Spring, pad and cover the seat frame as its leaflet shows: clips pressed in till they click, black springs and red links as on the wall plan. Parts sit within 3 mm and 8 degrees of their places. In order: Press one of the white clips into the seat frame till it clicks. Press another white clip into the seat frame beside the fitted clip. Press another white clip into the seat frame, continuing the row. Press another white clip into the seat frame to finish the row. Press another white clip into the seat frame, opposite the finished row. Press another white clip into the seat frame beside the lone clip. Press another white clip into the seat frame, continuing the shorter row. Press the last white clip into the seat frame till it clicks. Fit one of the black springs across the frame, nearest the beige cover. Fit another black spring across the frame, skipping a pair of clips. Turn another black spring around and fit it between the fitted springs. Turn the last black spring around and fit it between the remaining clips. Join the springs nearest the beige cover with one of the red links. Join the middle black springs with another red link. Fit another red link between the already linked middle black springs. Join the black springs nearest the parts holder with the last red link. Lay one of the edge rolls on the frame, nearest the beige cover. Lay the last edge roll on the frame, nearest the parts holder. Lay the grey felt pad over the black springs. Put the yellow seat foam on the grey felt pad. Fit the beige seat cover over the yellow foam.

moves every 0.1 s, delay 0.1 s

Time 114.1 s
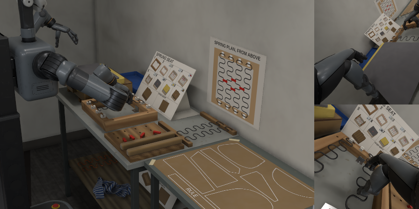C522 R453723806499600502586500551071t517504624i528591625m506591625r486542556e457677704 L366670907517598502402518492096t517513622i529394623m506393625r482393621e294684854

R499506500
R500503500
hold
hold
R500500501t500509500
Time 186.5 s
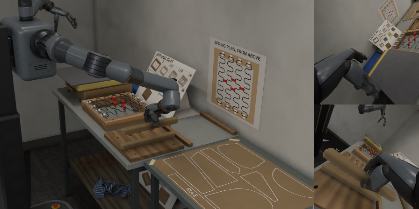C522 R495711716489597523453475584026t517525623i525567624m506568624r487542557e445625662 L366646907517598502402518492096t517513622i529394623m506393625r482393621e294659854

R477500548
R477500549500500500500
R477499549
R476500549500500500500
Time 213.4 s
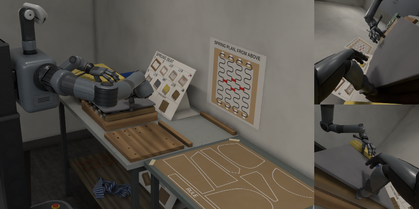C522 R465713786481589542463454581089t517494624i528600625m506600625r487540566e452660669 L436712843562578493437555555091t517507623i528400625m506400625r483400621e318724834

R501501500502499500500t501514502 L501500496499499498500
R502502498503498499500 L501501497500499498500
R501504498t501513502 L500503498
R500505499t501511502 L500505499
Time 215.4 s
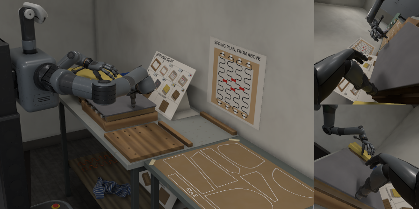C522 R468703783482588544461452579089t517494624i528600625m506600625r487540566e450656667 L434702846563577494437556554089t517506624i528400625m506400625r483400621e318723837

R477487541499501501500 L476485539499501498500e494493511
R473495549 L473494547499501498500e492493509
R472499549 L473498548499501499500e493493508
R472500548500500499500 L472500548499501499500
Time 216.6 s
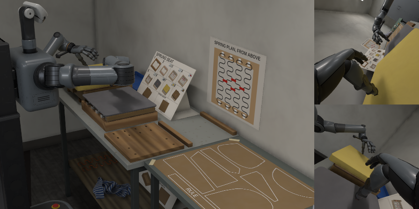C522 R432698841481589541462454580089t517494624i528600625m506600625r487540566e466652713 L400696903568572488443562554090t517506623i528400625m506400625r483400621e316709853

R476499545e493501547 L476498542499500499500
R479500539501501499500 L478499537499500499500
R483500532 L482499531
R487500525501501500500 L486499524500500500500
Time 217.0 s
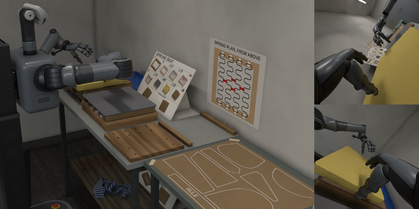C522 R422698859481589541462455581089t517494624i528600625m506600625r487540566e464652733 L389695921570571487445565553090t517506623i528400625m506400625r483400621e319701862

R491500518 L490500516500500500500
hold
R500500502 L499499501
hold
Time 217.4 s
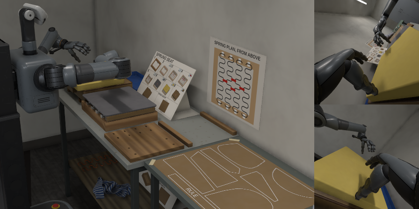C522 R418698865481589541463454581089t517494624i528600625m506600625r487540566e461654741 L386695927570570486445565553090t517506623i528400625m506400625r483400621e321695866

hold
hold
hold
L501500500
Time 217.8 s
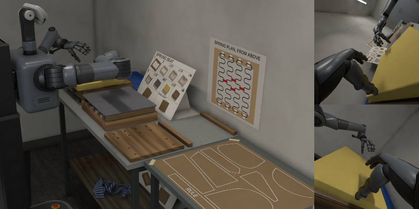C522 R419698865481589542463454581089t517494624i528600625m506600625r487540566e461654741 L386695926569571486445565553090t517506623i528400625m506400625r483400621e321695866

hold
hold
hold
R500506500 L502508499
R501513500 L504515498
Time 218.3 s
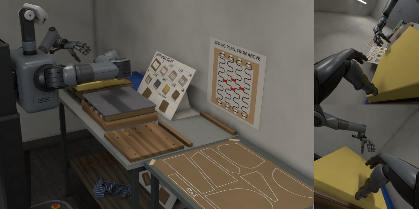C522 R419698865481589542463454581089t517494624i528600625m506600625r487540566e461654741 L386695926569571486445565553090t517506623i528400625m506400625r483400621e321695866

R501517500 L504520499499500501500
R501517500500499501500 L502520500
R500514500 L501517500
R499511500 L500512499
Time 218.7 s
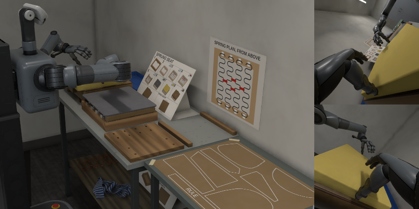C522 R419705865480589542463454581089t517494624i528600625m506600625r487540566e461658741 L388704926569571486444565552090t517506623i528400625m506400625r483400621e322697865

R499507501 L500507498
R499503502 L501503497
R497500505 L503501495
R495500507 L504500492
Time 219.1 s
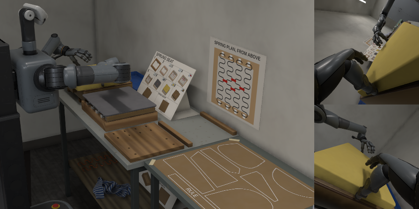C522 R419707866480589542463454580089t517494624i528600625m506600625r487540566e461660742 L388706925569571486444564552090t517506623i528400625m506400625r483400621e322698864

R495499508 L504500492
R496500507 L504500493
R497500505t501507502 L503501495t503494502
Rt501510502 L502501497t504492503
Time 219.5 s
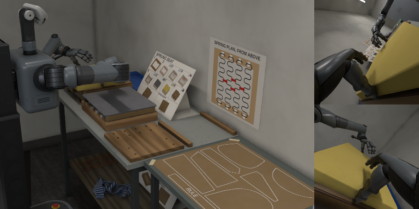C522 R417707869480589541463454581096t516486622i528600625m506600625r487540566e459660745 L389706923569571487444564553096t514512622i528400625m506400625r483400621e321701863

Rt501512503 Lt505490503
Rt501513503 Lt506489503
Rt501513503 Lt506488503
R498499503t501514503 L502501497t506488503
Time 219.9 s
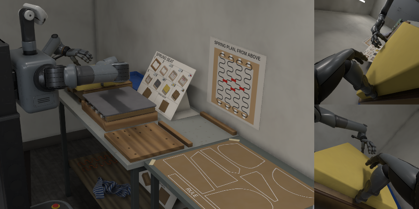C522 R417707869480589541463455581096t516488622i528600625m506600625r487540566e459660745 L389706922569572487444564553095t514511622i528400625m506400625r483400621e321701862

R496499506t501515503 L505500493t506488503
R494498510t502516504 L507499489t507488504
R493493510t502518504 L509495485t508485504
R495489506t502521505 L512492481t509481505
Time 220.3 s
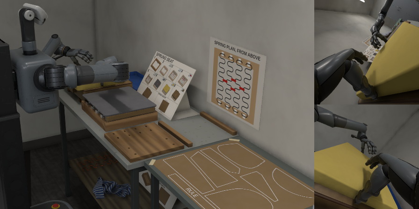C522 R416707870481589540463455581096t516485621i528600625m506600625r487540566e458660747 L390706921568572487444563553096t513514621i528400625m506400625r483400621e320703861

R503490493t503526506 L516493474t510477506
R510493479t503530507 L520496466t511472507
R516495468t504532507e514494469 L525498459t512470508
R519496463t504534507e513490463 L527499455t512469507e496521479
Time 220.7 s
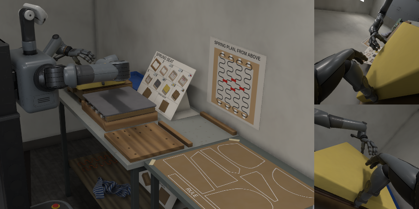C522 R419705867481590540463456581096t515482620i528600625m506600625r487540566e460658742 L395704912568572488443563553096t514517620i528400625m506400625r483400621e319708857

R520497461t504535506e511489460 L528500452t511468506e497513486
R519498461t504536506e508491460 L528500452497501498500t511468505e499518478
R519498460t504536505e506498457 L529501451t510469505
R520497459e503505456 L530500450t510470504
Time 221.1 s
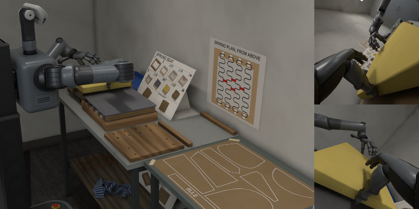C522 R429705849481589541463455581096t516488622i528600625m506600625r487540566e465653725 L405704895568572487443563553093t516510623i528400625m506400625r483400621e317715849

R520497460t505533504 L529499450t510470503
R519498460 L528500450
R519498460 L528499451
R520498460 L528499450
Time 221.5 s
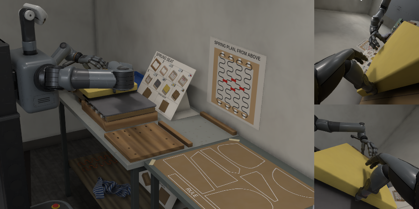C522 R440705830482589541463455581090t517493624i528600625m506600625r487540566e466656704 L417704877568572487443563553087t517504624i528400625m506400625r483400621e317721841

R521498460502499502500t503527502 L528499450t509477502
R520498461e488505464 L528499451498501499500t509479502
R520498462t502524502 L527500452t508480502
R519498464t502522502 L526500454t508482502
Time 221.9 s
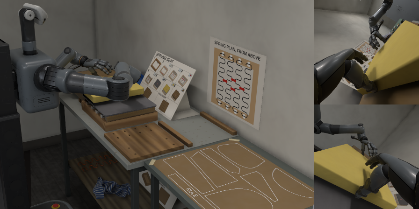C522 R451705812481589542463454581086t518498625i528600625m506600625r487540566e461659686 L428704858568572487443563553085t518501625i528400625m506400625r483400621e319724836

R517499467t502520502 L523499459
R515499471t502519501 L520499463t506484501
R512502478t501517501 L516502470t505485501
R508506484t501515501 L512505476t504487501
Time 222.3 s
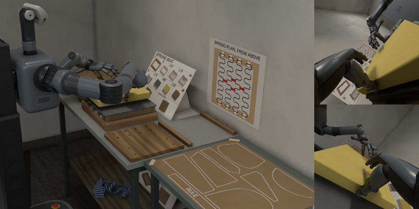C522 R459705797481589542463454581083t518500625i528600625m506600625r487540566e456659675 L437704842568572487444563554084t520501625i528400625m506400625r483400621e322726833

R503510492t501513501 L507510485t504488501e502506488
R500510498t501512501e500503499 L504511492t503489501
R498507501t501510501e501502501 L502507495t503491501
Rt501509501e501500502 Lt502492501
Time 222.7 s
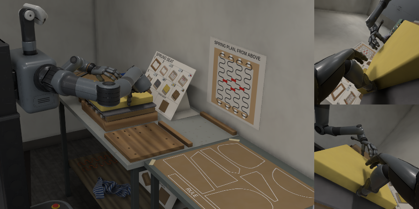C522 R462709792481589542463454581083t517500625i528600625m506600625r487540566e454659672 L440707837568572486444564553084t520500625i528400625m506400625r483400621e323728829

Rt501508501 L501502497t502494501
Rt501507501 Lt502496501
R498498502t501506501 Lt502497501
R499497502t501505501 L501499498t502498501
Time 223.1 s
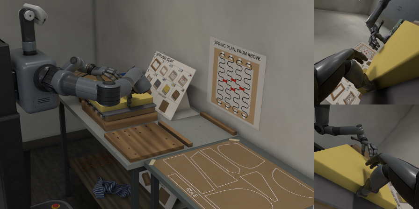C522 R462709792481589542463454581084t517499625i528600625m506600625r487540566e454659672 L440708836569571486444564553084t518500625i528400625m506400625r483400621e323728829

R499496502500499500500t501504501 L500498498499499499500t502498500
R500497502501498500500t501504501 L499499498499498499500t502499500
R500499502501498500500t500504501 L498500498499498500500
R500501502t500503501 L498502498t501499500
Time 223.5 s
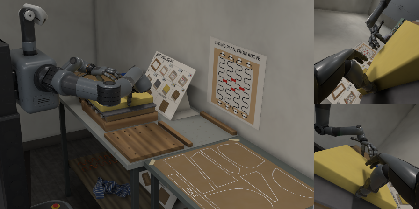C522 R462708792480589542462454580086t518497625i528600625m506600625r487540566e454659673 L440707836569571487444564552086t518503624i528400625m506400625r483400621e322729828

R499502501 L499503498t501499500
Rt500503500 L500503499t501500500
hold
Rt500502500 Lt502500500
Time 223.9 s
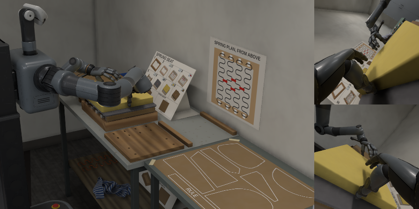C522 R462709792480589542461454580087t517496624i528600625m506600625r487540566e455660673 L440708836569571487443564551088t517504624i528400625m506400625r483400621e321729827

Lt502500500
R500500500t500502500 L500500500
R502500496 L497500504t501499501
R505500491t500502500 L495499509
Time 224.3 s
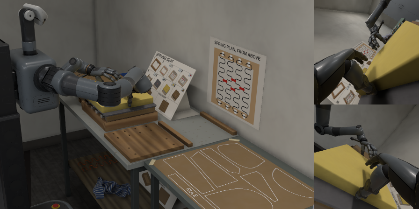C522 R463709792480589542461454580088t517495624i528600625m506600625r487540566e455660673 L439708836569571487443564551090t518507623i528400625m506400625r483400621e321729827

R506500488t499501501 L494500512
R506500487 L493500513
R507500488 L493500513
R507500489t500499500 L493500512t500499500
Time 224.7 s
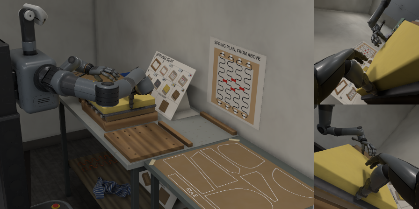C522 R465709787480589542461454580088t516495624i528600625m506600625r487540566e453659671 L437708841569571487443565551089t518506624i528400625m506400625r483400621e320728829

R505500490500499501500 L495500509t499500500
R504498492 L496497507t499501499
R502489496500500500500t501499500 L498488504
R499481502 L498479504
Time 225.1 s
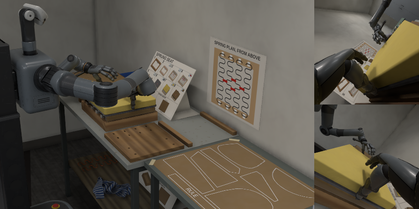C522 R467708783479588542461453579089t516494624i528600625m506600625r487540566e451659669 L434707845569571487443565551089t517506624i528400625m506400625r483400621e319727830

R493477515t500499500 L494474514500499500500
R488478528499500499500e510496514 L489474526500498500500
R483488540498500499500e516501523 L484485540499498501500
R479497547498501499500e518505530 L481495548498497501500e500492513
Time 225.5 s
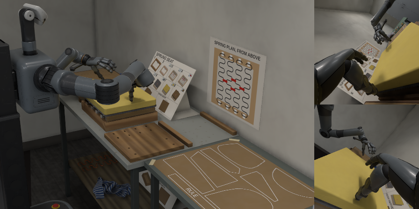C522 R464699791480589541461454580090t517493624i528600625m506600625r487540566e453656671 L431697853569571488442564550089t517506623i528400625m506400625r483400621e320725836

R477501550498501499500e519505534 L479500552498497502500e500493513
R478501549e518502537 L479500551498497502500
R478500549499501499500e516501540 L479499551499497501500
R479501549499501498500e514500542 L480499551499497501500
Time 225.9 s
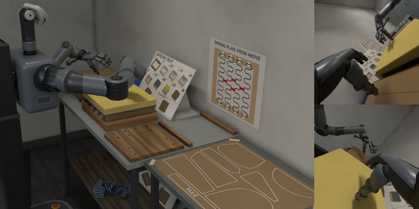C522 R454699812480590538461457581090t517493624i528600625m506600625r487540566e461658686 L422697875568573489439564546090t517506623i528400625m506400625r483400621e320721842

R478501550499501498500e512497545 L479499551498497502500
R478501550499501499500e509494548 L479500551498496502500
R478501550499501499500 L479500551499496502500
R478501550499502498500 L479499551499497501500
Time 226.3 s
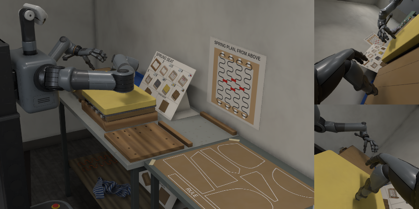C522 R444700834482592536461460583090t517493624i528600625m506600625r487540566e466657706 L413697897567574490435564541090t517506623i528400625m506400625r483400621e320716849

R479501549499502498500 L479499550499497501500
R479500549499501499500e493493551 L479499550499496502500
R480501548499501499500 L480499549499496502500
R481502545 L481501546499497502500
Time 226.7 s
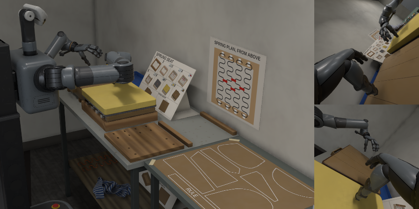C522 R434700857484593533461463584090t517493624i528600625m506600625r487540566e464654733 L403697922566575492432564536090t517506623i528400625m506400625r483400621e324704862

R484506537500501499500 L485506538499498501500
R488512527 L489514527499498501500
R494517515500500499500 L494518514
R499518505e497506507 L499518504e500498498
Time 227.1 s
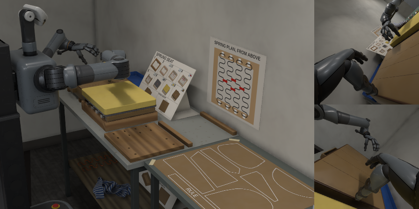C522 R428704869485593533461464585090t517493624i528600625m506600625r487540566e459656745 L398701934565575492431564533090t517506623i528400625m506400625r483400621e326696867

R501512500 L500511500
L500504499
hold
hold
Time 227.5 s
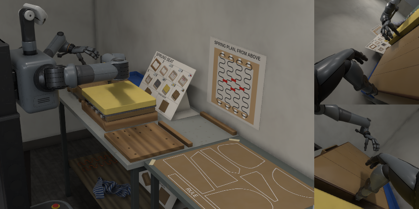C522 R428708870485593533461464585090t517493624i528600625m506600625r487540566e458658747 L398705934565576492430563534090t517506623i528400625m506400625r483400621e327696867

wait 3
L500499499
hold
L500499500
hold
hold
R501503500500500501500 L499504500
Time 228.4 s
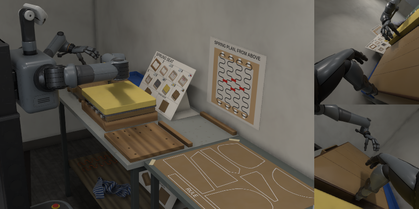C522 R428708870485593533461464585090t517493624i528600625m506600625r487540566e458658747 L398705934565576492430563533090t517506623i528400625m506400625r483400621e327696866

R502509500 L499509500
R502514500500500501500 L499514499499500501500
R501516500 L499516499
R501514500 L499515500
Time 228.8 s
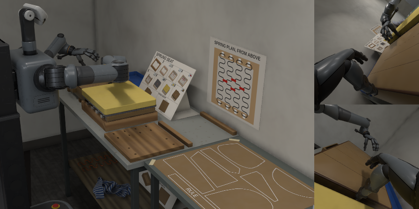C522 R429712870484593533461464585090t517493624i528600625m506600625r487540566e458660747 L397709934564576492430563533090t517506623i528400625m506400625r483400621e327697866

R501511499 L499511500
R500507500 L500507499
R499504501 L501504497
R498501502502499501500 L502501496
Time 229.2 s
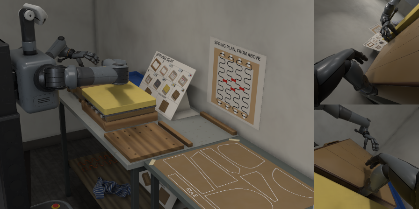C522 R429716870484593533461464585090t517493624i528600625m506600625r487540566e458663747 L397714934564576492430563533090t517506623i528400625m506400625r483400621e327698865

R497499503504499503500 L503500494
R498497503506500504500 L504500493
R498497503506500503500 L504500493
R498498503505500502500t501504501 L503500494t502498501
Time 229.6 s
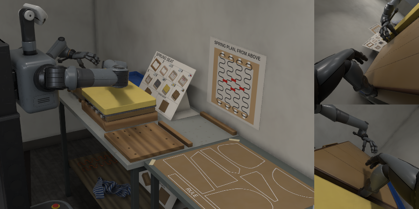C522 R428715871480590538462457582094t516489623i528600625m506600625r487540566e458667746 L398714932564576492429563533093t515509622i528400625m506400625r483400621e326700864

R498499502t501507502 Lt503496502
R498500501501500501500t501509502 Lt505494503
Rt501511503 L502501499t506492503
Rt502512503 Lt507491503
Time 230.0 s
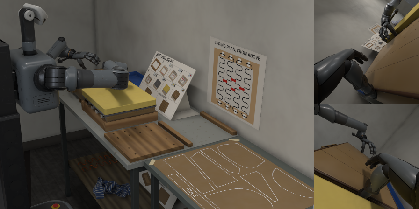C522 R428715871479589541463454581096t516487622i528600625m506600625r487540566e458669746 L398714931564577492429562534095t513511622i528400625m506400625r483400621e326701863

Rt502513503 Lt507491503
R499495501t502514503 L502497499t508490503
R498488501t502515503e501492501 L502490499t508489503
R498478501t502516504e502486501 L501479498t508488503
R497469501t502517504 L501469498t507487503
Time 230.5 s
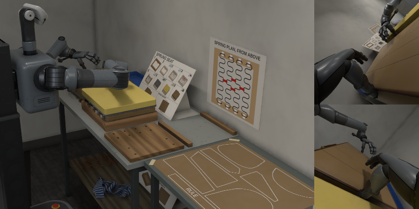C522 R428714871479589540463455581095t516488622i528600625m506600625r487540566e458667745 L399712931564577492429562534094t515511622i528400625m506400625r483400621e326700864

R498459501 L501461497t507486503
R498453501t502518504 L501455497
R499451496t503519504e504475495 L504452493t507485504
R502453490t503519504 L507453486
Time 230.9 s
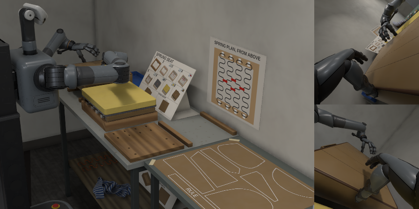C522 R429698871479589541463455581094t516489623i528600625m506600625r487540566e459660744 L398697932563577492429562534093t516510623i528400625m506400625r483400621e325696866

R508465477t503519503 L512466473t508484504
R513482464501500501500t502519503 L518483460
R517494457t502520503e512500458 L523496453t508483503
R518498455e509500455 L524499451
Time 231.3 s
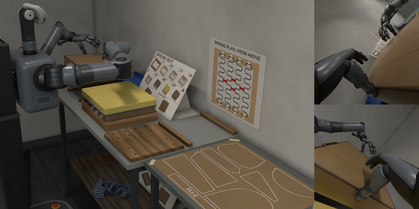C522 R433685861480589541463455581092t517491623i528600625m506600625r487540566e463653734 L402683922563577493429562534092t516509623i528400625m506400625r483400621e324698865

R518498456t502520503 L523500451t508483503
R517499456 L522500450498500499500
R516498456t502520503 L523499450
R517499455t503521503 L523500450
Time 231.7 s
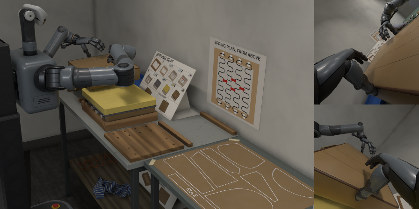C522 R442685842480589541463454581091t516492623i528600625m506600625r487540566e466654714 L411683903563577493429561534090t516507623i528400625m506400625r483400621e321708858

R518499455e494503457 L523500449t508484503
R517500456e493501461 L523500449
R517499456t503521503e489501460 L523500450t509484503
R517499456501499502500e487502462 L522500450
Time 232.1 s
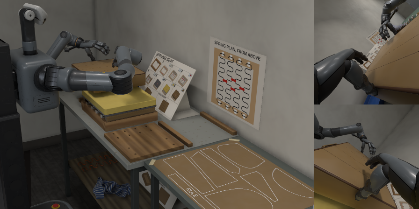C522 R451685822480589541463455581091t517493623i528600625m506600625r487540566e464655695 L420683884563577493429561534090t516507623i528400625m506400625r483400621e320713852

R516499458e487499467 L522500451
R516499459t502521503 L521500452t509484503
R514499463 L520500456
R512499467 L518500459
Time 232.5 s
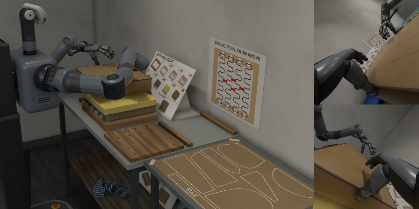C522 R460685803480589541463454581090t517493623i528600625m506600625r487540566e458655679 L429684865563577493429561534090t516507624i528400625m506400625r483400621e321717848

R510499472t502522503 L515499465t509483503
R508500477 L513499470
R506500482 L511500475
R504499487 L509499479
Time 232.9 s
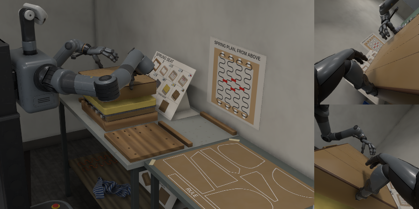C522 R466685789480589541463454581090t516493624i528600625m506600625r487540566e452653670 L435684851563577493429561534091t517507623i528400625m506400625r483400621e323718846

R501499494 L506499485
R498499499t503522503 Lt509482502
hold
hold
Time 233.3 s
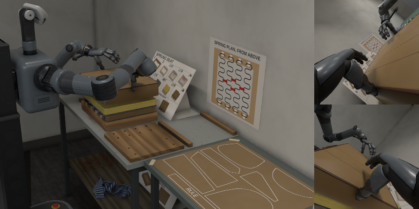C522 R468685784480589541463455581090t516493623i528600625m506600625r487540566e450651668 L437684847563577493429562534090t517507624i528400625m506400625r483400621e325719845

hold
Lt509483503
R497500504
R497504504502499500500t503522503 L501501495499499499500
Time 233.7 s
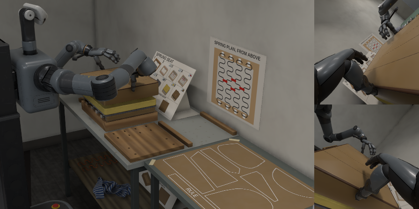C522 R468685784480589540463455581090t517493624i528600625m506600625r487540566e450651668 L437684847563577493429562534090t517506623i528400625m506400625r483400621e325719845

R498508504504498500500 L500504495500498498500
R498511503e501503501 L501509495
R497512503e501503501 L502512495t509482503
R496514503 L502514496499500499500
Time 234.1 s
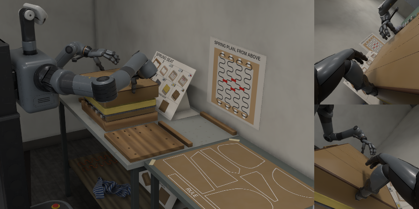C522 R468688785480588542462453580090t517493624i528600625m506600625r487540566e451653668 L437686846564576495429562534090t517507623i528400625m506400625r483400621e323720844

R496516503 L501515496
R497516503 L501516496t510482503
R498515501 L500516497
R498515500 L500516498
